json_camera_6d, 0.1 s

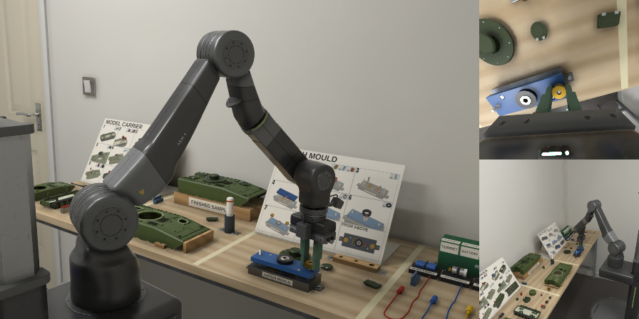R 179 261 1248, -3 98 22, 68 18 -72, 25. Base. Camera 593, 2 -97 -22
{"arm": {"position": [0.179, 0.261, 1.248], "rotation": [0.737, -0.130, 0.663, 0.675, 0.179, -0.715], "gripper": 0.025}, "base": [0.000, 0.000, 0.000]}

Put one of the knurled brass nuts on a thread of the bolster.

{"arm": {"position": [0.180, 0.262, 1.247], "rotation": [0.737, -0.129, 0.663, 0.675, 0.180, -0.715], "gripper": 0.040}, "base": [0.000, 0.000, 0.000]}
